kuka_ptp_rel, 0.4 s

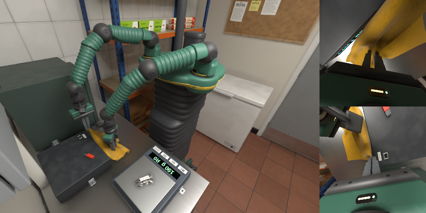R joints 9 72 12 71 -19 38 -79, 586 -211 130, 1 0 -100, 100 -1 1, 2. L joints -23 93 12 51 -20 37 -16, 519 -62 15, 0 -1 -100, -81 -58 0, 13. Torso joints 955. Base. Camera 779 517 742, -62 -53 -58, -67 74 4

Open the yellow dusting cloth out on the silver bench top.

R: GRIP(1.0)
L: PTP_REL {A1 0.69, A2 0.90, A3 0.40, A4 -2.20, A5 0.13, A6 1.46, A7 -1.25}
L: GRIP(5.3)
